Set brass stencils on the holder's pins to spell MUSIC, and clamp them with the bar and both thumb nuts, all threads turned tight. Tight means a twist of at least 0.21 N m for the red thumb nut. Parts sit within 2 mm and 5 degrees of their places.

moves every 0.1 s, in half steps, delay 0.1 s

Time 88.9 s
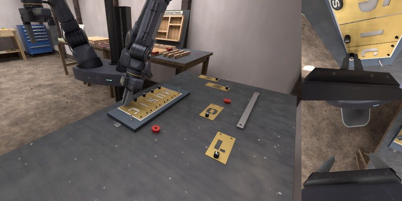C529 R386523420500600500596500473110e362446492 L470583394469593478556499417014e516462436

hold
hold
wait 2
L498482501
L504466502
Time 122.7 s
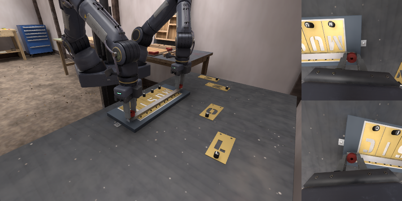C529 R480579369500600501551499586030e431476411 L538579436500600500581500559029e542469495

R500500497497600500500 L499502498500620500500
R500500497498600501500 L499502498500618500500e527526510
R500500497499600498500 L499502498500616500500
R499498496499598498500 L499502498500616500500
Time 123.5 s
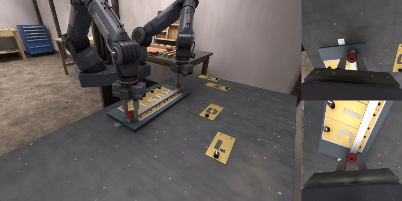C529 R480580369500600501594500465030e440475419 L538579436501600500552499415029e551478500

R499498496500598500500 L497500500501618502500
R499498496499600498500 L497500500501618502500e520530508
R498498497498600501500 L496500501500618500500
R498498497498598501500 L496500501500616500500
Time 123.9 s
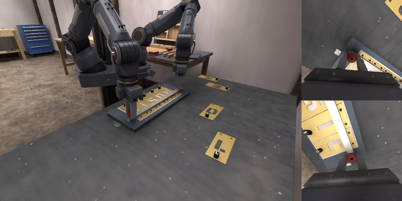C529 R480580369500600501548501412030e446476423 L538579436500600500471500404029e555483502

R498498497500596500500 L497500502501612502500e519530509
R498498497499578498500 L497500502500588500500
R498498497497552500510 L497502502500556500510
R498498497497512500508 L497502502502512499509
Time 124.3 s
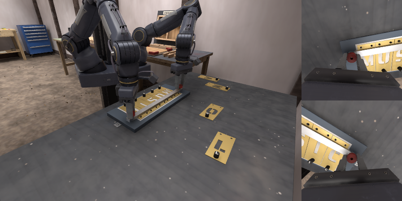C529 R480580369500600501486501401030e450477427 L538579435501600500413500450029e558488504

R498498497500474500500 L497502502502474499500
R498498497500432500500 L497502502500432500500
R498500501499402498500 L498500501500400500500e491486491
R497498502499388498500 L498496501500384500500
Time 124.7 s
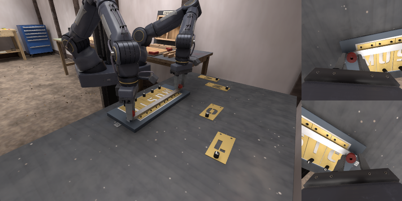C529 R480580369500600501500501400040e449477426 L538580436501600500420501439038e558487503

R497498502499382498500 L498498501500380500500
R497498500498382501500 L497498500499384498500
R498500501498382501500 L497498500499382498500e483480487
R498498501500382500500 L497496500500380500500
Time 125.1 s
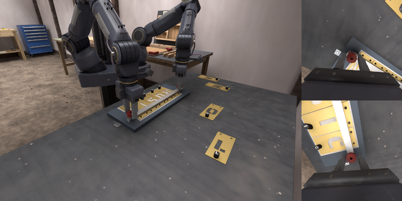C529 R480580369500600500573500431038e443475421 L538580436501600500490500401038e555482501

R497500502500384500500 L498498501500382500500
R497498500500382500500 L498498501500382500500
R498500501500380500500 L498498501500382500500e483482487
R498498501500384500500 L498498501500384500500
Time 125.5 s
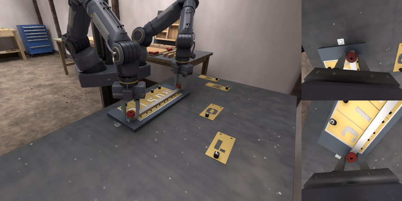C529 R480580369500600500600500509038e437475416 L538580436500600500568500426038e550477499

R498498501500384500500 L498498501500384500500
R497498502500384500500 L497498502500382500500e479482485
R497500502500382500500 L497498500500380497500
R497500502500382500500 L498498501502382499500
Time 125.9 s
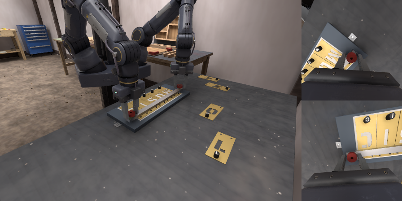C529 R480580369500600500561500579038e431476411 L538580436500600500600500500038e546473497

R498500501500382500500 L498498501500382500500e481486484
R498498501500382500500 L498498501499382498500
R498498501500384500500 L498500501499384498500
R498500501500382500500 L498498501499382498500
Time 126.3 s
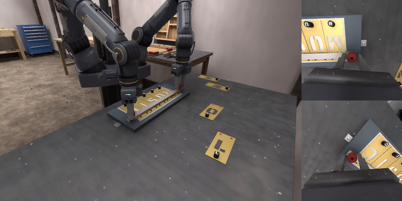C529 R480580369500600500482500598038e426478407 L538580436501600500567499574038e542469494

R498500501499380498500 L498498501500380500500e479488485
R498500501499384498500 L498498501500384500500
R498498501500380500500 L498500501499380498500
R500498503500384500500 L498498501499384498500
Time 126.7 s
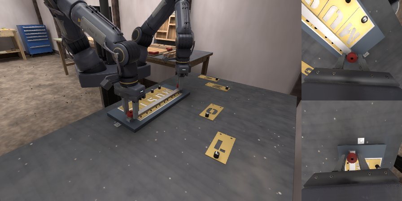C529 R480580369500600500415500552038e421481402 L538580436500600501489499599038e537466491

R498498501500384500500 L498498501499384498500e478490484
R497500502500382500500 L498498501500382500500
R498500501500388500486 L498498501500388500486
R498500501500412500500 L500498500499412498500
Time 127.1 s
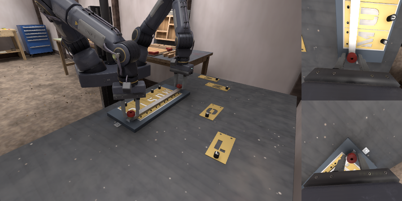C529 R480580369500600500404500473038e417485399 L538580436501600501420500560038e531463488

R498498501499444498500 L498498501499446498500
R500498503499472498500 L500500503500472500500
hold
hold
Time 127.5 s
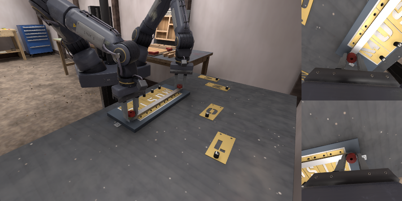C529 R480580369501600500426500433030e415487397 L538580435500600500402500518029e528461485

hold
hold
R497498500500516500500 L500500503500518500500
R497498500500536500500 L500500503500538500500
R497500500500570500500 L500500503500570500500
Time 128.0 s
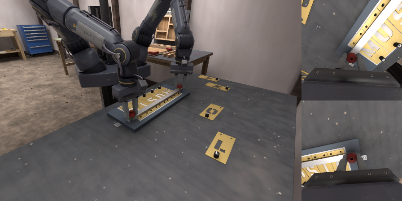C529 R480580369501600500424500435029e415487397 L538580435500600500402500521029e528461485

R497500500501598502500 L500500503500598500500e531514515
R498498501501616502500 L500500503500616500500
R498498501500618500500 L501500502501618502500
R500498500500616500500 L501500502501618502500
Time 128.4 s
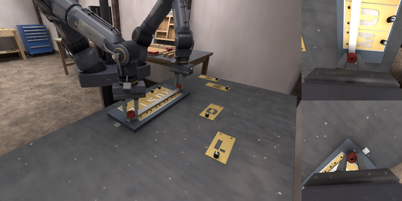C529 R480580369500600500400500491029e418484400 L538580435501600500433500574029e532463488

R500498500500616500500 L501500502500620500500
R500498500500616500500 L501500502500618500500e532520516
R500498500501618502500 L501500502501620502500
R500498500501618502500 L502500499501618502500
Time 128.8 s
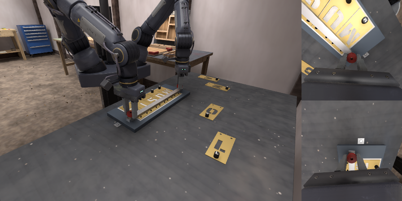C529 R480580369501600500426500567029e422481403 L538580436501600500509500600029e538466491

R500498500500618500500 L502500499500620500500
R500498500500616500500 L502500499500620500500
R502498499500618500500 L502500499500620500500e528526514
R502498499500618500500 L500500497500620500500
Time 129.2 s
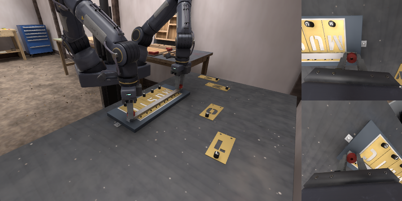C529 R480580369500600500499500600029e427478407 L538580436500600500580500560029e543470494

R500498497500616500500 L500500497500618500500
R500498497500616500500 L499500498500618500500
R500498497500616500500 L499500498500618500500e525526511
R500496497499618498500 L499500498500620500500
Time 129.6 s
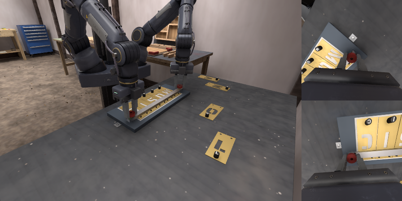C529 R480580369500600501573500568029e432476412 L538580436501600500598499482029e547474497

R500496497499616498500 L498500497501618502500
R500496497500616500500 L496500498501618502500
R499496496498616501500 L496500498500620500500e523530511
R499496496498616501500 L497500500500618503500
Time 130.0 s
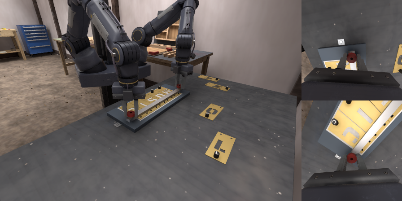C529 R480580369500600501600500492029e438475417 L538580436501600501552500414029e552478500

R499496496498618501500 L497500500500620503500
R499496496500618500500 L496500501500620500500
R499496496500614500500 L496500501500616500500e517528507
R498496497498618501500 L496498501501620502500
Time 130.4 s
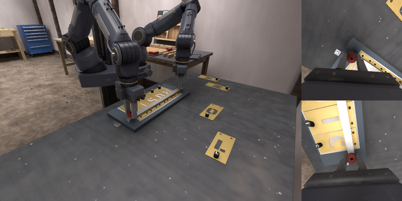C529 R480580369500600501562500422029e444476422 L538580436501600500472500404029e555483502

R498496497498612501500 L496498501501614502500
R498496497500586500500 L497500502501588502500
R498496497500554500510 L497500502500554500510e510516503
R498496497498514501509 L497500502500514500509
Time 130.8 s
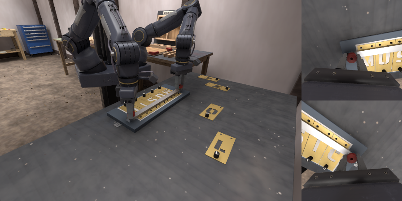C529 R480580369500600501493501400029e450477426 L538580435501600500414501450029e558488503

R498496497498476501500 L497500502501476502500
R498496497499432498500 L497500502501432502500
R497500502500400500500 L497498500500402500500e490484493
R497500502500384500500 L498498501500386497500
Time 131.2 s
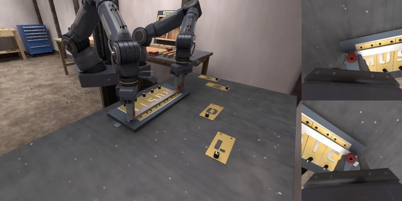C529 R481580369500600500504500400039e449477426 L538580436500600500420500440038e558488503

R498500501500382500500 L498498501499384498500
R498498501500382500500 L498498501499382498500e486478491
R497498502500382500500 L497498500500384500500
R497498502500384500500 L497498500500386500500
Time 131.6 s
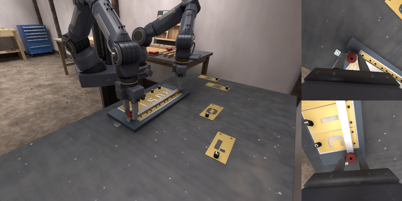C529 R480580369500600500577500436038e443476421 L538580436501600500490500401038e555483502

R498500501500382500500 L498496501500384500500
R498498501499384498500 L497498502500384500500e485480489
R498498501499382498500 L498498501500384500500
R497500502500382500500 L498500501500384500500
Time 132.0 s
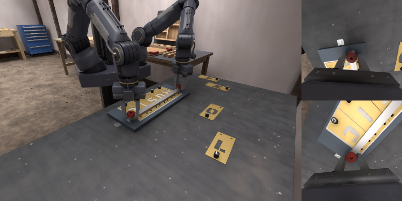C529 R481580369500600500599500514038e436475416 L538580436500600500565500424038e551478499

R498500501500382500500 L498498501500384497500e479482485
R497498500500384500500 L498498501500386497500
R498498501500384500500 L498498501500384500500
R498498501500382500500 L498498501498384501500
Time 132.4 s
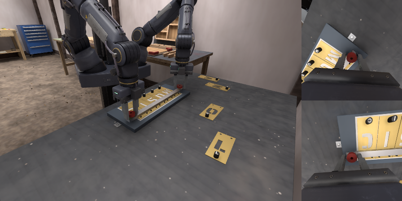C529 R481580369500600500565500576038e430477410 L538580436501600500599499486038e547474497

R498500501500382500500 L498498501500384500500
R497500502499382498500 L498498501500384500500e481486484
R497500502499382498500 L497498500499382498500
R498498501500382500500 L498498501499384498500
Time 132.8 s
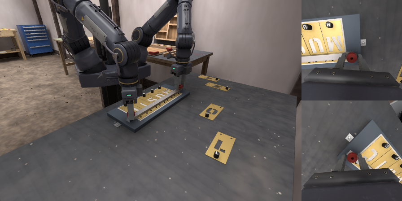C529 R480580369500600500477500597038e425479406 L538580435500600500571500570038e542470494

R498498501500382500500 L498498501500386500500e478486484
R498500501500382500500 L498498501500384500500
R498500501499384498500 L498498501499386498500
R498498501499382498500 L498498501499384498500e478488484
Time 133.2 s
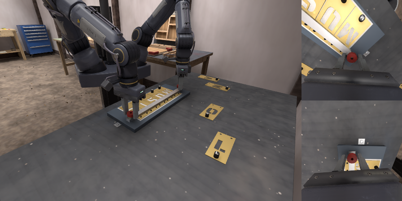C529 R480580369500600501412500548038e420482402 L538580435500600500497500600038e537466491

R497498502499382498500 L498498501500384500500
R500500503500384500500 L498498501500386500500
R500500503500388500486 L498498501500390500486
R498498501500412500500 L498498501499412498500
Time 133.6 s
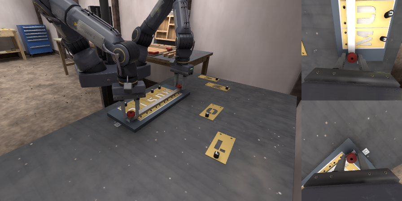C529 R480580369500600500405500468038e416486398 L538580436500600500425500566038e532463488

R498498501499444498500 L498498501499444498500
R498498501499474498500 L498498501500474500500
R498500501500490500500
hold
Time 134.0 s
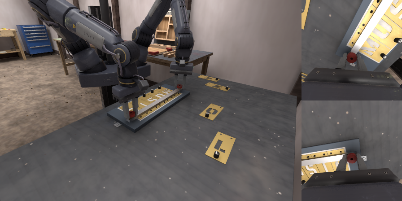C529 R481580369501600500429501429030e415488397 L538580436500600500404500526029e528462485

hold
hold
hold
R497500500498516501500 L500500500500516500500e511506505
R497500500498536501500 L500500500500536500500
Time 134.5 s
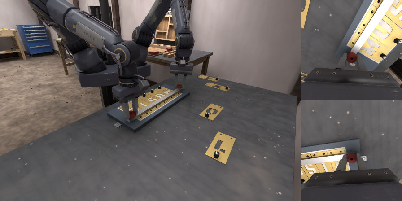C529 R481580369501600500430501429030e415488397 L538580436500600500403500526029e528462485

R497500500500570500500 L500500500500568500500
R498500501500600500500 L498500501500598500500
R498500501500616500500 L498500501500616500500
R498500501500618500500 L500500500500618500500e533518518
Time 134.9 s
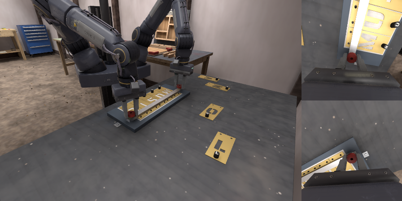C529 R480580369501600500406501466030e417486398 L538580436501600500424500564029e532463488

R498500501501618502500 L500500500501616502500
R498500501501618502500 L500500500501616502500
R500500500500618500500 L500500500500618500500
R500500500500616500500 L500500500500616500500
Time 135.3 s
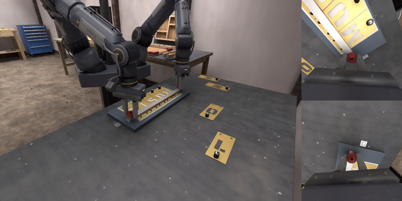C529 R480580369500600501412500548030e421482402 L538580436500600500496500600029e537466491

R500500500500620500500 L500500500500620500500e531522515
R500498500500618500500 L500500500500616500500
R502498499500618500500 L500500500500618500500
R502498499500618500500 L500500500500618500500
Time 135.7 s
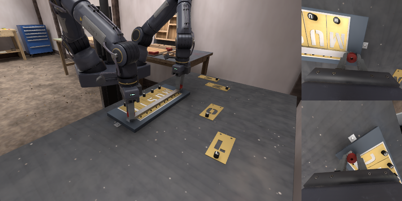C529 R480580369500600501476499597029e425479406 L538580436501600500570500571029e543470494

R503498498500618500500 L499500498500618500500e527526513
R503498498498616501500 L499500498500616500500
R502498496498618501500 L499500498501618502500
R502498496499618498500 L497500500501618502500
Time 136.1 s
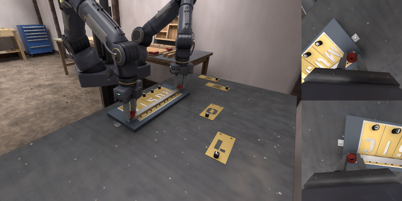C529 R480580369500600501555500583029e431477410 L538580436501600500600499497029e547474497

R502498496499618498500 L497498500501618502500e523526511
R501498494497618500500 L497498500500618500500
R501498494497620500500 L497498500501618502500
R501498494497616500500 L497498500501614502500e523528511
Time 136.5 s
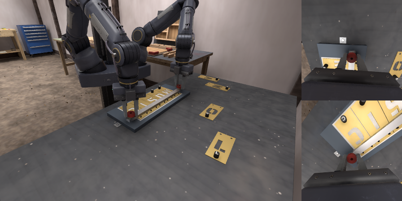C529 R480580370500600501599500514029e436476415 L538580436501600500565499424029e551478499

R499498496497618500500 L497498500500616500500
R498498494498618501500 L497498500500616500500
R498498494498618501500 L498498501500618500500
R498496494498616501500 L498498501501616502500e519530509
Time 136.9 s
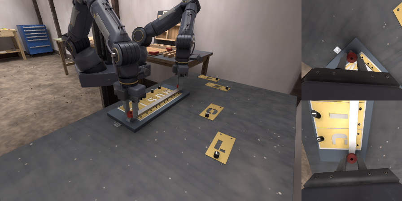C529 R480580369500600501577500436029e442476420 L538580436501600500489500401029e555483501

R496496495498618501500 L498498501501616502500
R496496495498614501500 L498498501500612500500
R498496497498586501500 L498498501500586500500
R498498497498554501510 L498500501500554500510e510518503
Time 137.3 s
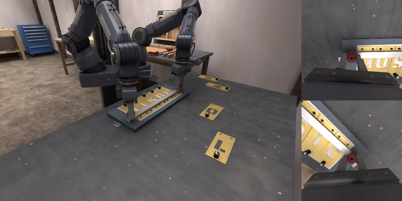C529 R481580369501600501506501400029e448477425 L538580436501600500420501440029e558488503

R496498498498512501509 L498500501500512500509
R496498498498474501500 L498500501500476500500
R496498498498432501500 L498500501500436500500
R498498501500400500500 L498500501500404500500
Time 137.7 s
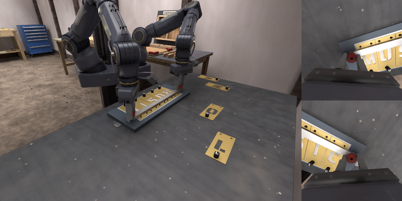C529 R480580369500600500491500400039e450477426 L538580436501600500412501453029e559489503

R498498501500386500500 L496498501500388500500e489482491
R498498501500382500500 L496496501499386498500
R497500502500384500500 L498498501499388498500
R497498502500382500500 L498498501500388500500
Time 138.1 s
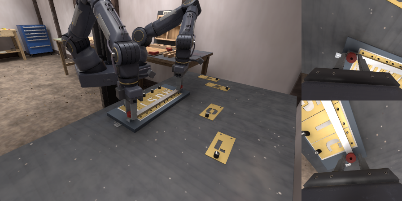C529 R481580369500600500562500421038e444476422 L538581436500600500466500406038e556485502

R496498501500380500500 L498498501500386500500e486482488
R498500501500384500500 L497498500502390499500
R498498501499384498500 L498498501500388500500
R498498501499382498500 L497498500500386500500
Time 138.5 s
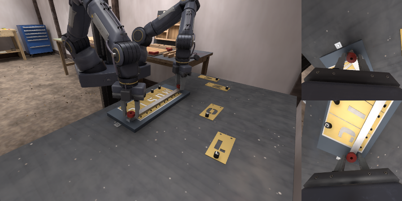C529 R480580369500600500600500493038e438475416 L538581436501600500543500410038e553480500

R497498502500382500500 L498498501499388498500e483482490
R498500501500384500500 L498498501500388497500
R498500501500384500500 L498498501500388500500
R497498500500384500500 L497496500500388500500
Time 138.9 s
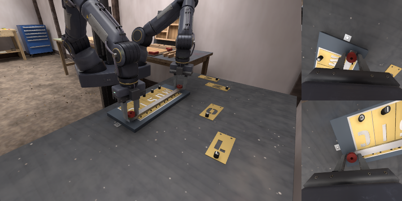C529 R480580369500600500572500570038e432477411 L538581436501600500595499469038e549475498

R498498501500382500500 L498498501500386500500e483484487
R498498501500384500500 L498498501499388498500
R498500501499384498500 L498500501499388498500
R497500502499384498500 L497498502500388500500
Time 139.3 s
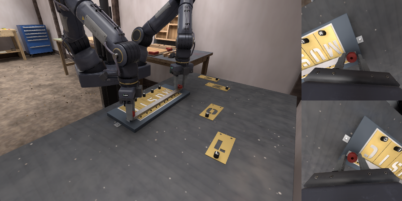C529 R480580369500600500497500600038e426479407 L538580435501600500588499547038e545471495

R497500502500384500500 L498498501500390500500e483488487
R500498503500382500500 L500498503500388500500
R500498500499384498500 L498500501499388498500
R498498501499384498500 L498498501499388498500
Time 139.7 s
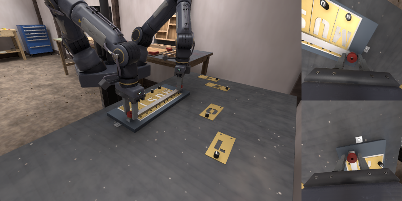C529 R480580369500600501423500564038e422482402 L538580436500600500528500596038e540468492

R497500502500384500500 L498498501500390500500
R497500502500384500500 L498498501500390500500e481490484
R498500501499382498500 L498498501499388498500
R498498501499386498486 L498498501499392498486
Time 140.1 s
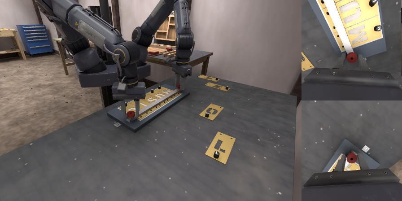C529 R480580369500600501400500498038e417485399 L538580436500600500460500592038e535465489

R498498501500414500500 L498498501500418500500
R501498502500444500500 L498498501500444500500
R500500503500474500500 L500498503500472500500
L498498501
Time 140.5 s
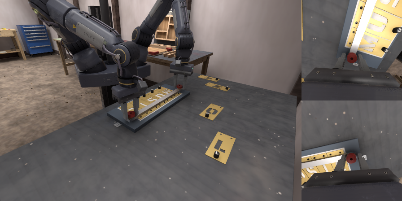C529 R480580369500600501427500431036e415488396 L538580435500600500410500544038e530463486

hold
hold
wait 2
R496500501500516500500 L500500500500516500500
R496500501500536500500 L500500500500536500500e515508507
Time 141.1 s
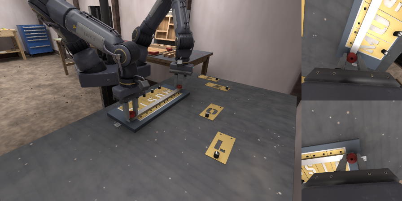C529 R481580369500600500430501429030e415488396 L538580436500600500408500540030e530462486

R497500502500570500500 L500500500500568500500
R497500502501600502500 L500500500500596500500
R497500502501616502500 L500500500500612500500
R497500502501620502500 L500500500500616500500e532518516
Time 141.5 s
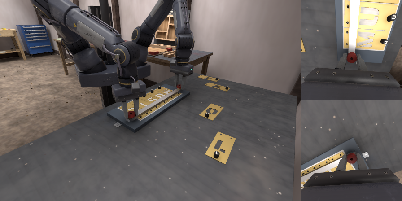C529 R480580369501600500406501465030e416486398 L538580436501600500433500574030e533464488

R498500501500616500500 L500500500500614500500
R500500503500620500500 L500500500501618502500
R500500503501618502500 L500500500501616502500
R501500502501618502500 L500500500500616500500
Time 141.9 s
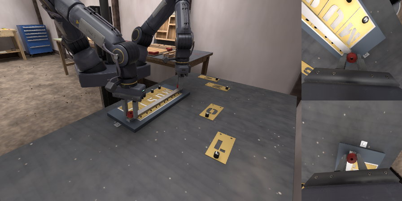C529 R480580369501600500412501547030e420482402 L538580436501600500508500600030e539467492

R501498502500616500500 L500500500500614500500e526522516
R501498502500618500500 L500500500500616500500
R502498499500616500500 L499500498500614500500
R502498499500620500500 L499500498500616500500
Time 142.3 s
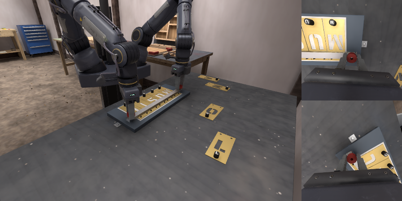C529 R480580369500600500474500597030e425479406 L538580436501600500577499564030e543471495

R503498498500616500500 L499500498500614500500e527524513
R503498498500620500500 L499500498500616500500
R503498498500618500500 L499498498501616502500
R502498496499618498500 L497498500501616502500
